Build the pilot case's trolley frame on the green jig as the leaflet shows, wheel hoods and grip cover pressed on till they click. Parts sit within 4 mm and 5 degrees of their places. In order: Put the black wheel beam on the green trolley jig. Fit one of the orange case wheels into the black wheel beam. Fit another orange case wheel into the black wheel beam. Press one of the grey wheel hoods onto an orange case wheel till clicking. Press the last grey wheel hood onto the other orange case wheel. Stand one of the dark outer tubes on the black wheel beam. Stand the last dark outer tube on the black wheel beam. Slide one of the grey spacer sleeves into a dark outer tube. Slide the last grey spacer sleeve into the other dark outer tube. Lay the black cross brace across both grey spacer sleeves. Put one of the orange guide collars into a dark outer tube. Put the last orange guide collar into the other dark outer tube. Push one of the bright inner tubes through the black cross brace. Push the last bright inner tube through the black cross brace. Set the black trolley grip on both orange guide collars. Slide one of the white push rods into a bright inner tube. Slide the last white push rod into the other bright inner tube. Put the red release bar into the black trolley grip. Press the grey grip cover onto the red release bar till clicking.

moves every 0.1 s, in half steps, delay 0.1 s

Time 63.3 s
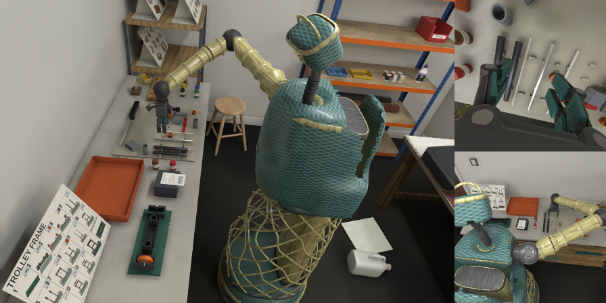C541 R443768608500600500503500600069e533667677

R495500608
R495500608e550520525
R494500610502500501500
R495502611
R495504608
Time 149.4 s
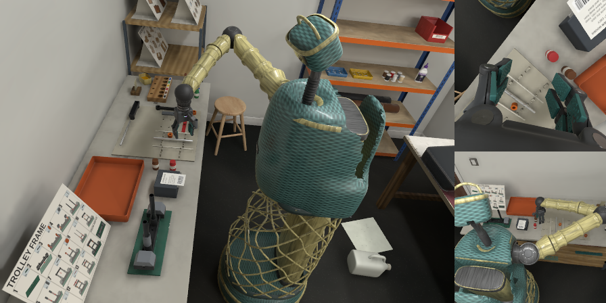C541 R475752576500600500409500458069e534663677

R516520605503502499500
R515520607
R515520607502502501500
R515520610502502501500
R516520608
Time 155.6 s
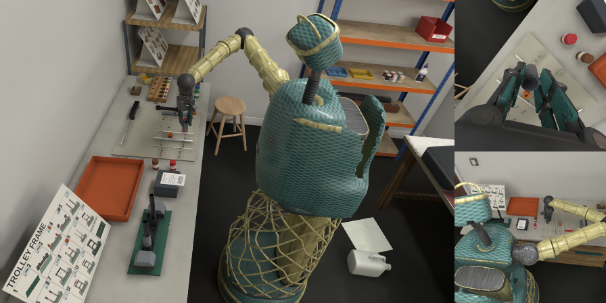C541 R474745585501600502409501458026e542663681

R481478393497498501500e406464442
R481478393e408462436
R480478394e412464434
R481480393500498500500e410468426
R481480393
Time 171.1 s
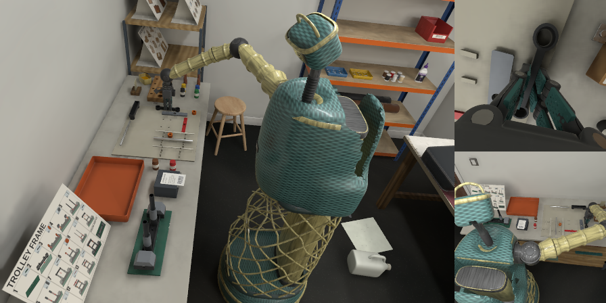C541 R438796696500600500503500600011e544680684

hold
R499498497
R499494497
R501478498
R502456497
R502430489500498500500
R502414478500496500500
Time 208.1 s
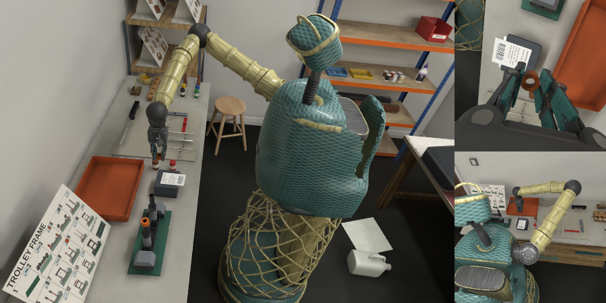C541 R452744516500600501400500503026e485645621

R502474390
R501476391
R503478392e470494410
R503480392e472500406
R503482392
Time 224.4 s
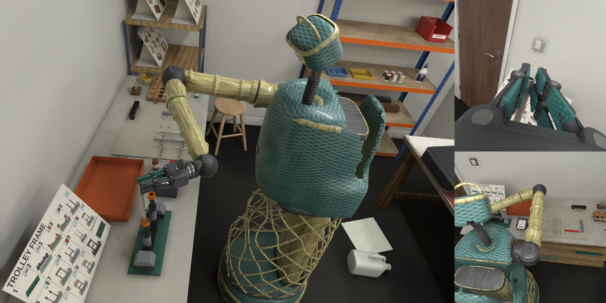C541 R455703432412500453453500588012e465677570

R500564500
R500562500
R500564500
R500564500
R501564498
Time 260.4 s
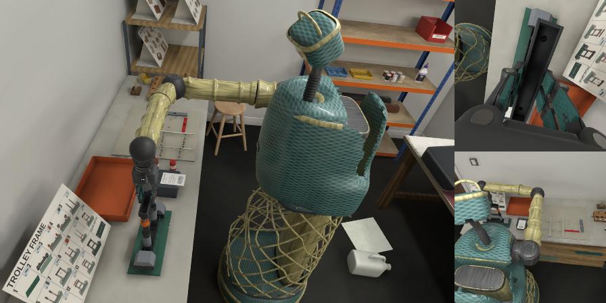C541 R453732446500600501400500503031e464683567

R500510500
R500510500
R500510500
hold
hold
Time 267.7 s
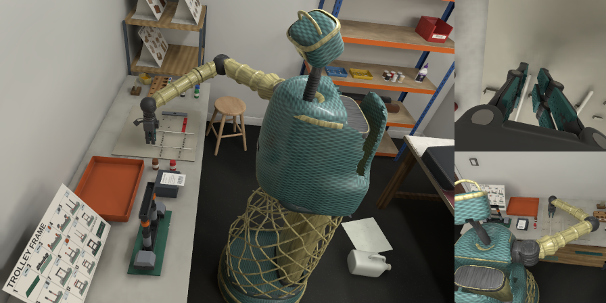C541 R427793600500600500503500600018e520703669

R501526498e498514496
R501514498e499508497
R501508498
R500504500
hold
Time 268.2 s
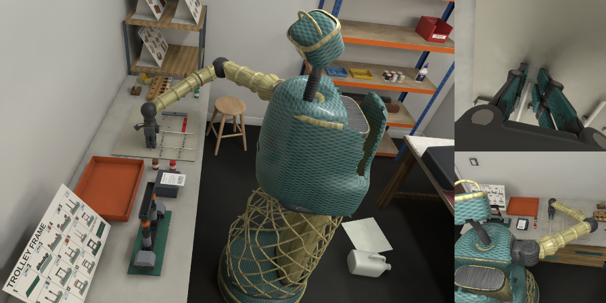C541 R427798600500600500503500600018e520705669

R500506500500500500491
R500506500500500500491
R500506500500500500491
R501504498500500500491
hold
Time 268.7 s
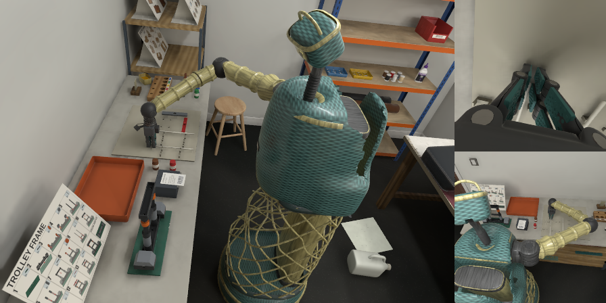C541 R427798600500600500503500600007e520705669

hold
hold
hold
R501482498
R501458498
R500428493499500502500
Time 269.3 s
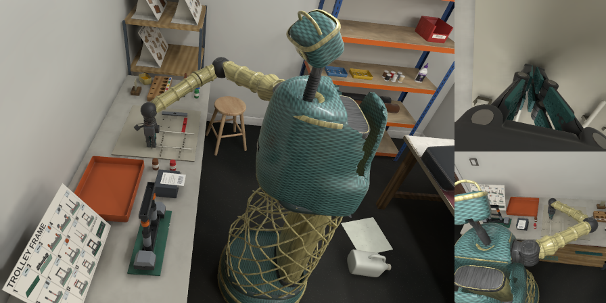C541 R427796600500600500503500600006e520703669

R501408487501498503500
R504398472500498507500e506470509
R508400455498496511500
R511408443499494513500
R510412433499494516500
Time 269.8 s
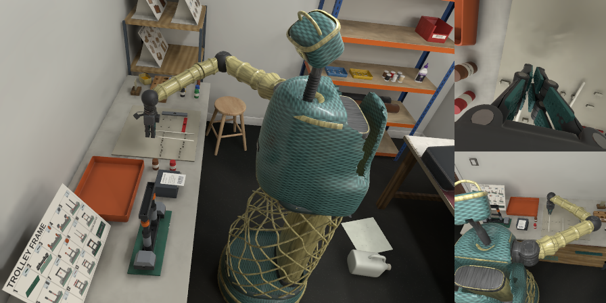C541 R428774594495600500502501600006e522696672

R511418424498494518500
R511422419497494519500e488486492
R512426418496494521500
R515432414496492521500
R514434412498492522500
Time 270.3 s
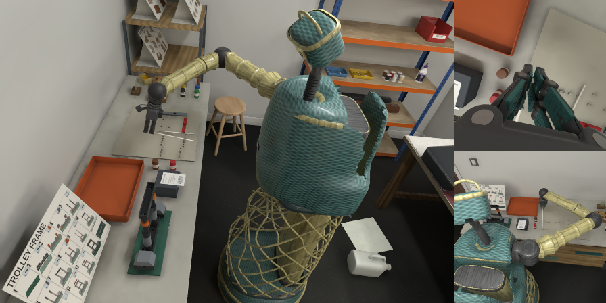C541 R431752575477597497496502600006e520690671

R514432412497492524500
R514432412497492524500e471488479
R513432413498492522500
R513434413498492522500
R514434412497492524500
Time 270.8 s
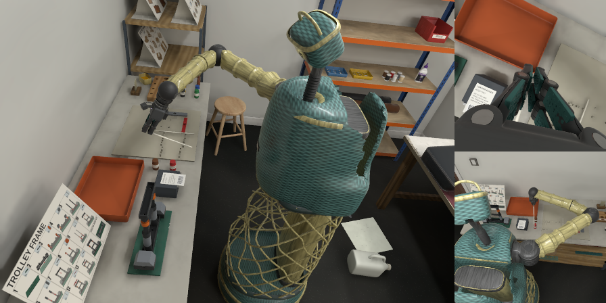C541 R435734551457590493488502599006e512685665

R516434413497494524500e456482457
R516434413498494522500e452480453
R513434413498492522500e454478454
R513432413497492524500e454474449
R514434412497492524500e453474444
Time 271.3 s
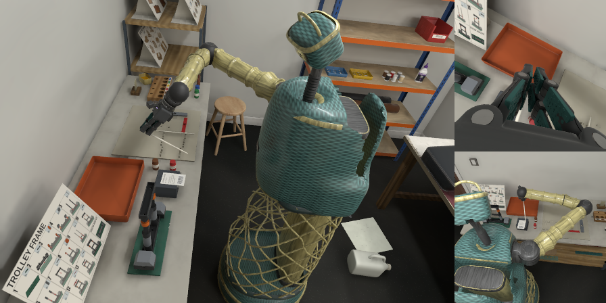C541 R439714525437577486480501598006e497677650

R514432412495492523500e454474442
R514434412493492522500e456476439
R516432413492492523500e459472438
R516434413490492522500e461474435
R516432413490492522500e462476433
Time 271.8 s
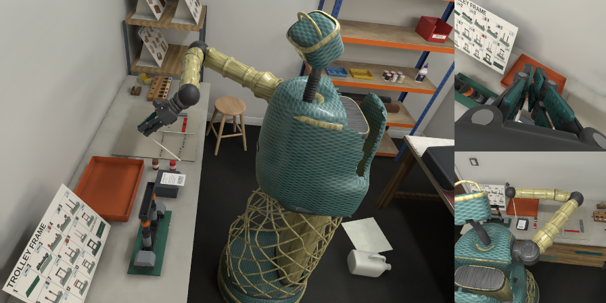C541 R443695501424561478473501596006e485669633

R516432413490492522500e464474430
R515434414490492522500e468472427
R516432413492492523500e468474427
R516430413492492523500
R516432413491492521500
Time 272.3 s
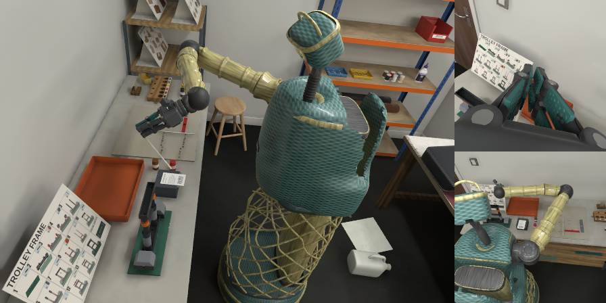C541 R447677477415542468466503594006e476662613

R516432413490492522500
R517432411490492522500
R517436411492492523500
R516440408491492525500
R518452405491492525500
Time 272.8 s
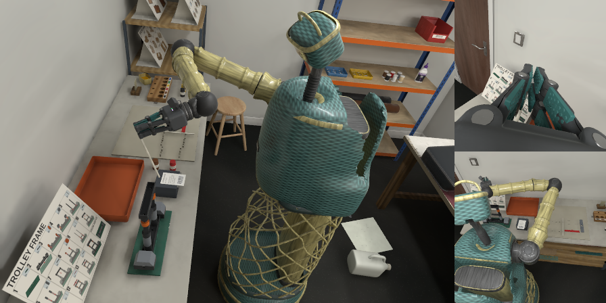C541 R451659453411521460459502591006e471653591

R518484405491492525500
R517518411489492524500
R512558437492492516500
R506580468496496509500
R503570492
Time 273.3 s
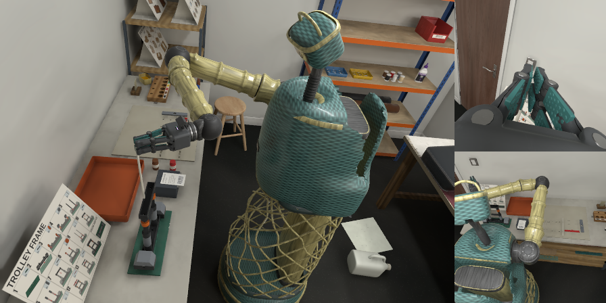C541 R455662432412501453453501588006e467659573

R500548500
R500524500
hold
hold
hold
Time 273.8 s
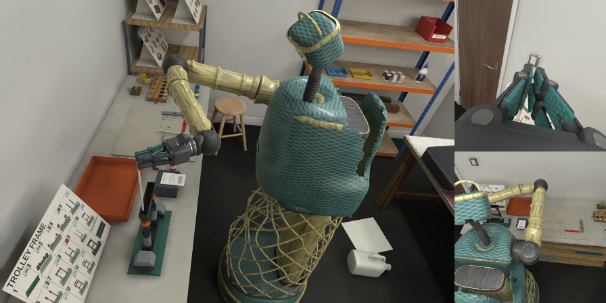C541 R455671431412500453453500588006e466663573

hold
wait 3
R501508503
R502516504
R503522502
R502524501
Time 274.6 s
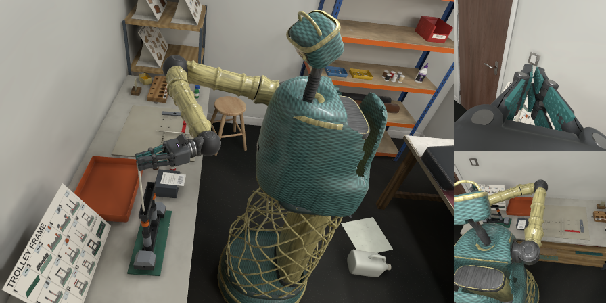C541 R455674432412500453453500588006e466664573

R500522500
R500520500
R500518500
R501520498
R501530498
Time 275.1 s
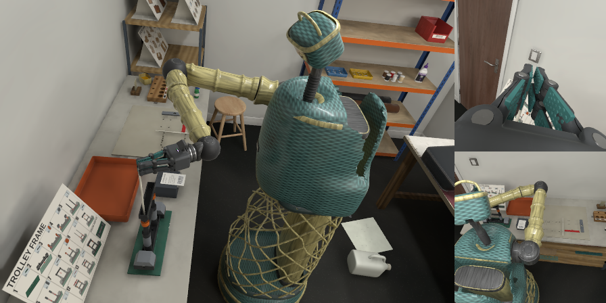C541 R455680432412500453453500588006e465668573

R500542500
R500554500
R500560500
R500564500
R501562498
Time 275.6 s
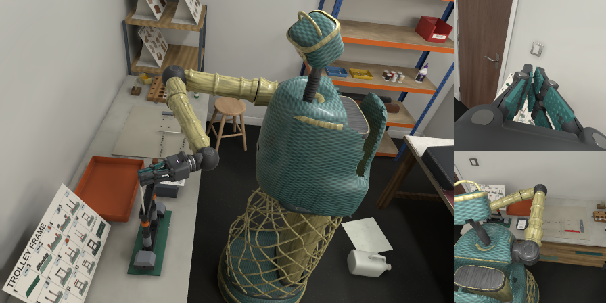C541 R455694432412500453453500588006e464677572

R501564498
R500562500
R500564500
R500562500
R500562500
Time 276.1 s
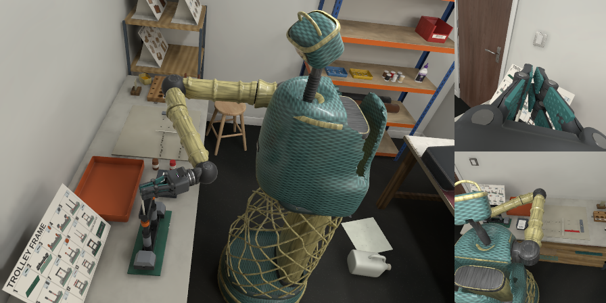C541 R455711432412500453453500588006e464688571

R500562500
R502558501e502528494
R500552500501500498500
R500536500
R500524500
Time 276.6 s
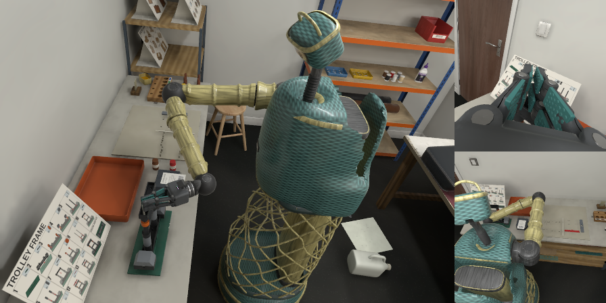C541 R455726432412500453453500588006e465696569

hold
R501502498
hold
hold
R502500501500500500515
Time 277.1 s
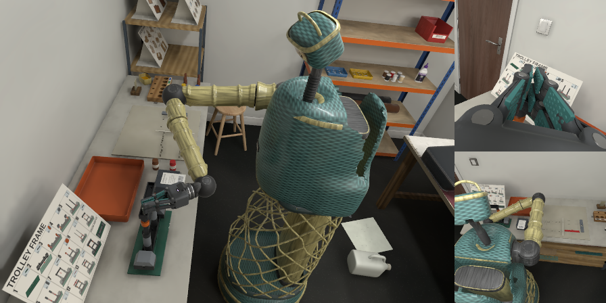C541 R455727432412501453453500588006e465696569

hold
R500500500
hold
R502498501500500500511
R518498509
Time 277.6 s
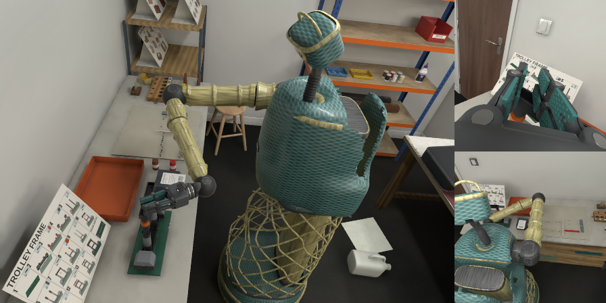C541 R455727432412501453453500588024e465697569

R532500516500500500510
R536500518
R530500517
R517500511
hold
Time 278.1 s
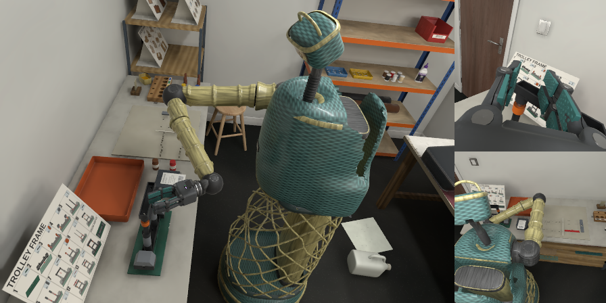C541 R463727436412501453453500588041e465697571

hold
hold
R501480498
R502456504500498500500
R505432522506492499500
R506424542509484497504
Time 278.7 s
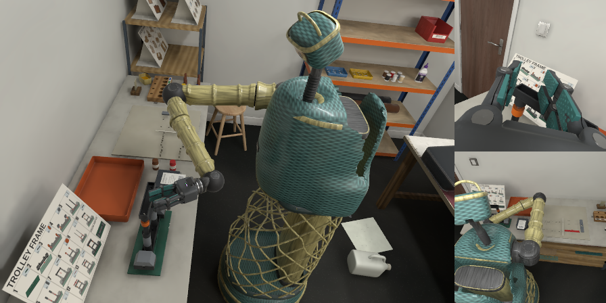C541 R463721437412501452452500588041e465691575

R510442566514476493500
R512470581517470492506e528414642
R511492586520466491500e543424651
R513506584520466491503e553432651
R514518585520466491500e563442645
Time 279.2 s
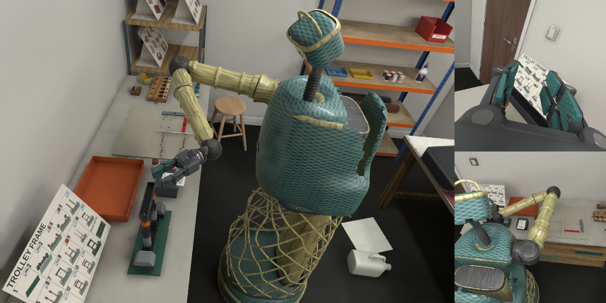C541 R465711454425513435434492575048e470674602

R513522587521466490503e573442637
R513528587521468490500e578444626
R511530586521468490500
R514532585521466490500
R514532585521466490505
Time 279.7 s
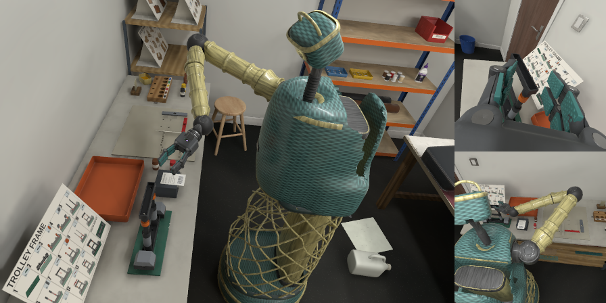C541 R469718479451534419413486547054e494657642

R513534587521466490500
R511534586521466490503
R511532586522466488500
R511532586524468489500
R511532586523468491503
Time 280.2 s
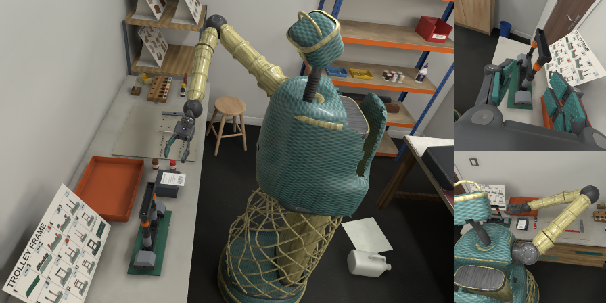C541 R473726503480551416402489516062e512634652

R510534587523468491506
R509534589524468489500e523422467
R510534587523466491500e514436466
R512534589523466494500e510446466
R512534589523468498500
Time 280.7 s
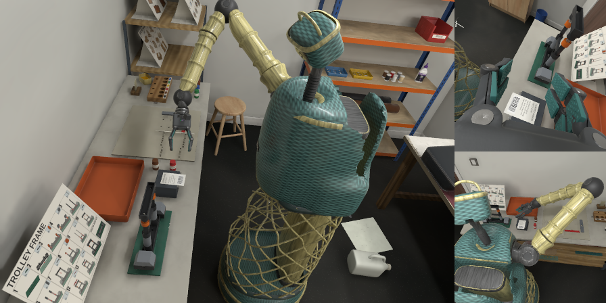C541 R476735527508566426401496485068e520617647

R509534589520468506500
R508534591519466512500
R508534591516466515500
R508532591517468518500e518484502
R509532589517468518500
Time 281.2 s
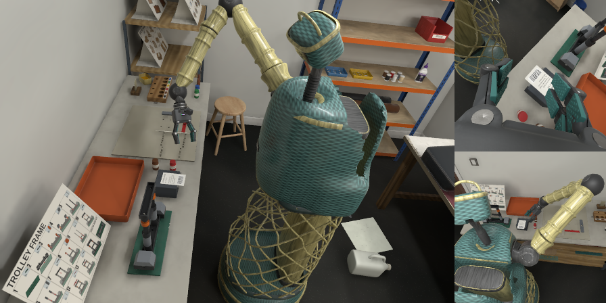C541 R478742549521577440409492459068e523612646

R509532589516468515500
R509534589516466515500
R508534591517466518500e514488500
R508532591517468518500e518488502
R510532592517468518500e514488500
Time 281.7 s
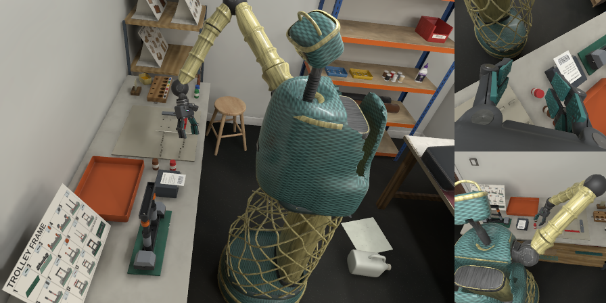C541 R481751575523588459430486430068e530609649

R508532591515468517500
R505532591515468517500
R507532593517468518500
R508532591517468518500e510488495
R508532588517468518500e508492498
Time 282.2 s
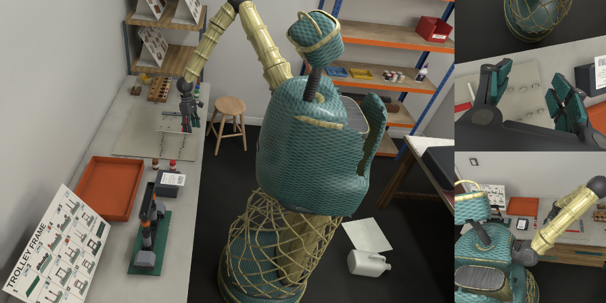C541 R484759600517596477455487411068e534607651

R508534591517466518500e505492496
R507536593515468517500e500492493
R507540590515468517500e492496490
R507544585515470517500e483498486
R508548576515474514500e470502481
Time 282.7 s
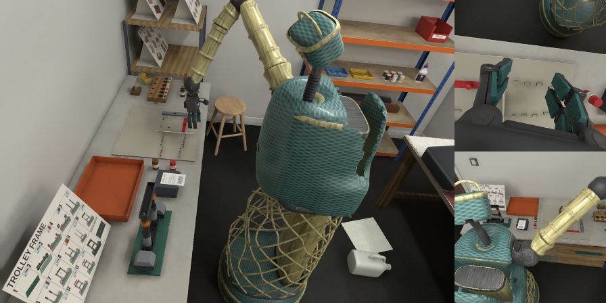C541 R486769623506600493485494401068e535607651

R504544553511482509500e462506478
R502534527507490507500e462508478
R501520510505496503500e473504483
R502506504e486500489
Re494498494
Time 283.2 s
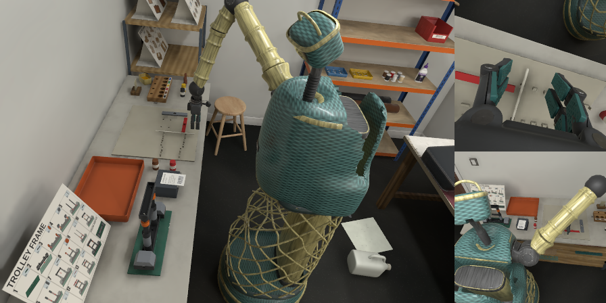C541 R486778633500600500497500400068e529609648

hold
R500504500500500500460
R499520502500500500460
R501538503502500501460
R501556503503500502461
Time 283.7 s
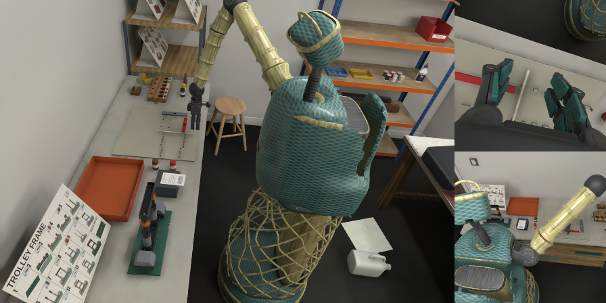C541 R487781633500600500497500400045e523611646

R499564502
R498554499
R502538501
R502522501
R500512500
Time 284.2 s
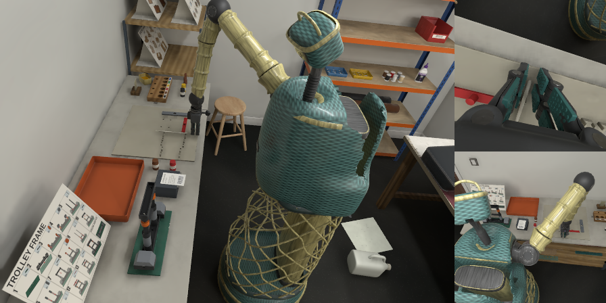C541 R487795634500600501497501400018e507620636

hold
R501500498
hold
R500500500500502500482
hold
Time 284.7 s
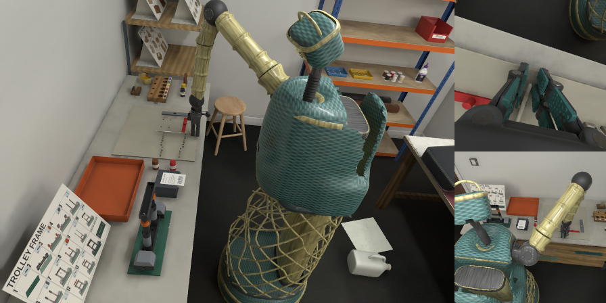C541 R486796634499600501497501400018e506620635

hold
hold
hold
hold
R501478498
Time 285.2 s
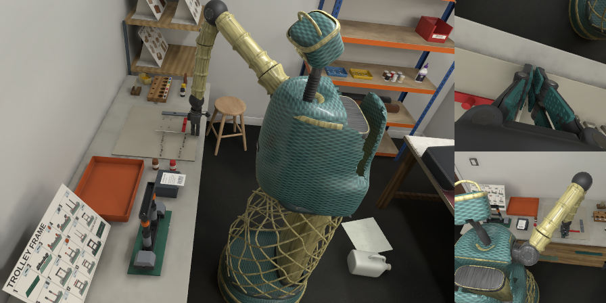C541 R486796634499600501497501400005e506620636

R499454497500500500500
R500426493e590452553
R498408484499502497500e607448559
R494402468498504492500e600452545
R489406450495506485500
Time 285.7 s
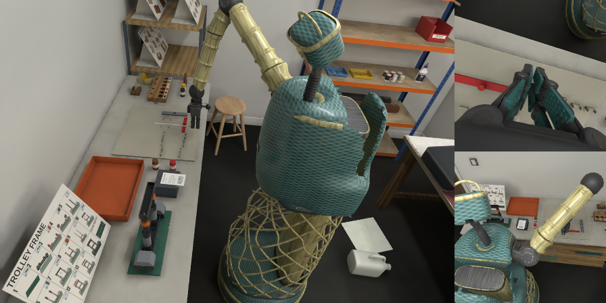C541 R486776631501600501495501400005e527608646

R486412434496508481500
R484418425494510480500
R483424420494512477500e510486495
R481428414494514477500e498492492
R481434412492514476500e485494483
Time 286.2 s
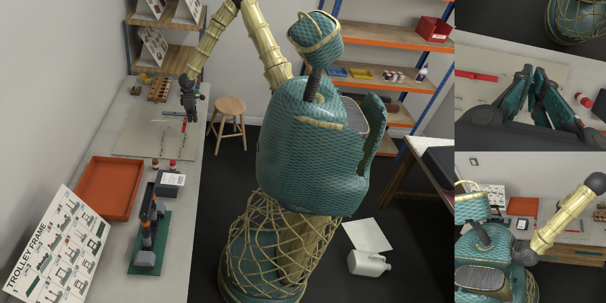C541 R482756613517598496486498401005e534602646

R480440409493514474500e475498479
R480440406493514474500
R480440406493514474500
R480440406490514475500
R481442404490516475500e463506472
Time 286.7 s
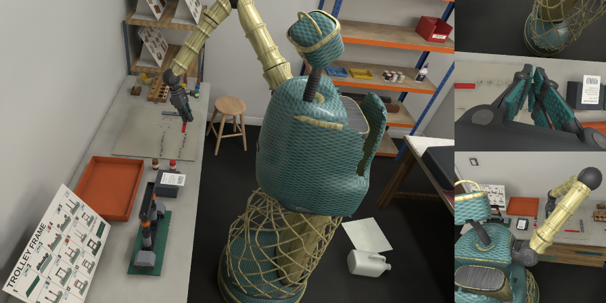C541 R476738586540591486472497404005e526599636

R480442406493516474500e463506469
R480442406493514474500e461506465
R481442404493514474500e462506463
R481442404491516473500
R479440403490516475500
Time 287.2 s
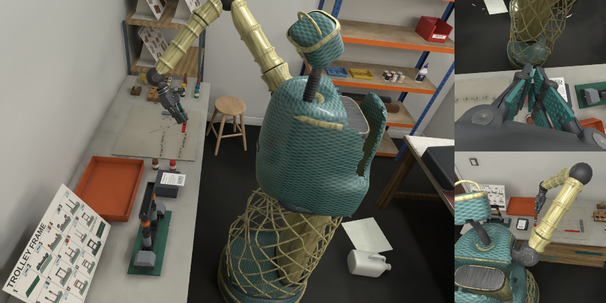C541 R471722561557578474459500409005e516600626

R478442405489514476500
R481442404488514478500e469514475
R481442404485516479500
R481442404482516479500
R479442403481516478500
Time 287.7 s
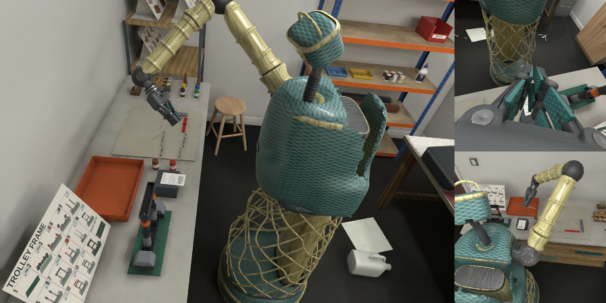C541 R466706535566562458447499415005e508602618

R479444403482516479500
R479442403481516481500
R480442402481516481500e471524486
R481442404482516479500
R478442405482516479500
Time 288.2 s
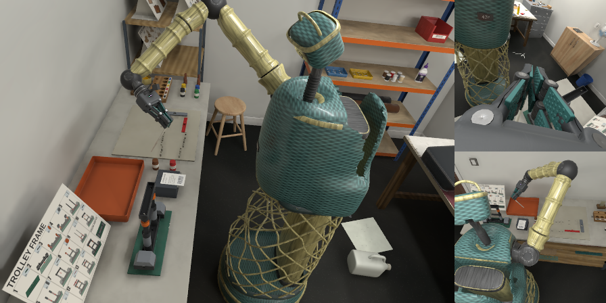C541 R461690510569542441436497423005e501606611

R478444405481516481500
R480444402481516481500
R480444402482516479500
R479444403481518478500
R477448402481518478500
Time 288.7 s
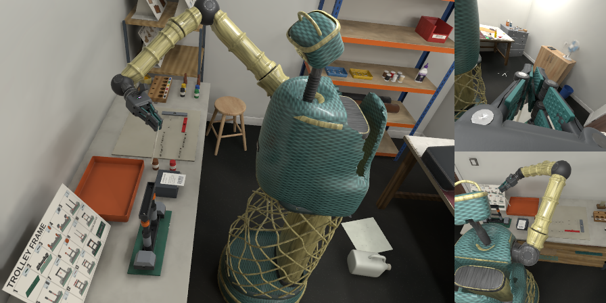C541 R455675484566519427426498433005e494611604

R478456405482516479500
R479470410483514482500
R486492434487512487500
R492514464494508491500
R496514488
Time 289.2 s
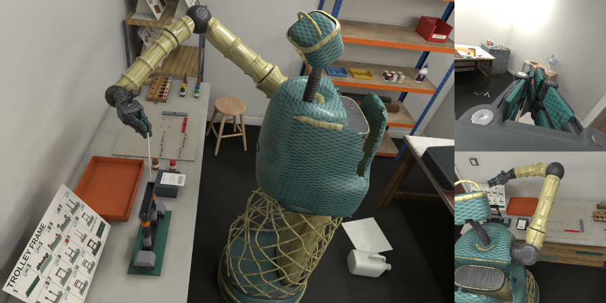C541 R451669465560502420420500440005e487618597

R499506497498502499500
hold
hold
hold
hold
R498508499
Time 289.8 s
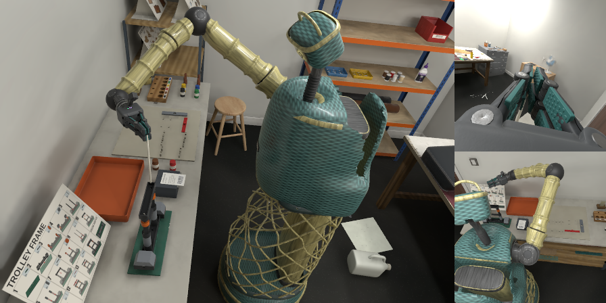C541 R451670465559501419419500441005e486619597

R498516499
R498520499
R498524499
R500524500
R500522500
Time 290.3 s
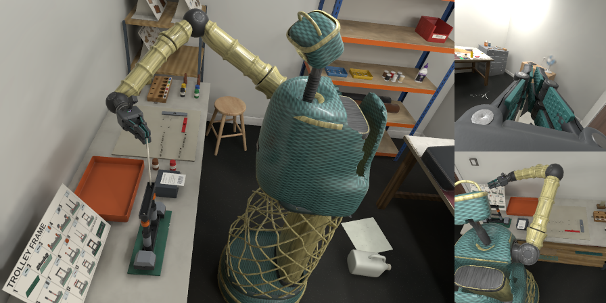C541 R451675464559501419419500441005e484622596

R500518500
R500516500
R501518498
R501526498
R500540500
